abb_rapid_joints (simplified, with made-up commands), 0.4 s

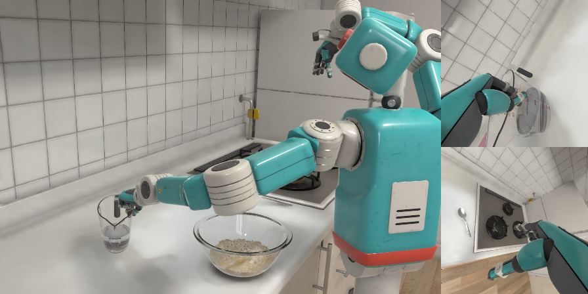R joints 148 12 -88 81 -75 97 -110, 300 22 404, 0 0 -100, 100 0 0, 63, tips 10 -8 81, 14 69 82, 3 70 83, -8 70 80, -19 69 68. L joints -67 58 58 92 73 -16 7, 233 507 87, 33 17 -93, -82 -43 -38, 0, tips 17 -32 81, 11 -36 82, 4 -28 80, -6 -28 37, -14 -28 34. Torso joints 386. Camera -721 547 504, 93 -24 -26, -24 -97 3
T_ROB_R: MoveAbsJ [147.6,11.5,-88.3,80.6,-74.7,97.5,-109.7], v10, fine, tool0;
T_ROB_R: g_MoveTo 63.4;
T_ROB_R: Set_thumb [9.8,-7.6,81.3];
T_ROB_R: Set_index [13.9,69.4,82.1];
T_ROB_R: Set_middle [2.6,69.8,82.7];
T_ROB_R: Set_ring [-8.3,70.1,80.3];
T_ROB_R: Set_little [-18.6,68.6,67.6];
T_ROB_L: MoveAbsJ [-67.0,58.4,58.3,91.9,73.1,-16.0,7.2], v10, fine, tool0;
T_ROB_L: g_MoveTo 0.0;
T_ROB_L: Set_thumb [17.4,-31.6,80.9];
T_ROB_L: Set_index [11.1,-35.8,82.5];
T_ROB_L: Set_middle [3.5,-27.9,79.7];
T_ROB_L: Set_ring [-6.3,-28.1,36.7];
T_ROB_L: Set_little [-14.4,-27.7,33.7];
Set_torso [385.5];

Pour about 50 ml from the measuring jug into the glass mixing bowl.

T_ROB_R: MoveAbsJ [147.6,11.5,-88.4,80.6,-74.7,97.4,-109.7], v10, fine, tool0;
T_ROB_L: MoveAbsJ [-65.5,56.5,58.6,90.1,88.2,-17.2,-10.7], v30, fine, tool0;
T_ROB_L: Set_thumb [8.2,-49.8,70.1];
T_ROB_L: Set_index [12.7,-24.2,77.8];
T_ROB_L: Set_middle [3.5,-25.9,78.7];
T_ROB_L: Set_ring [-6.3,-28.2,36.6];
T_ROB_L: Set_little [-14.2,-27.7,33.7];
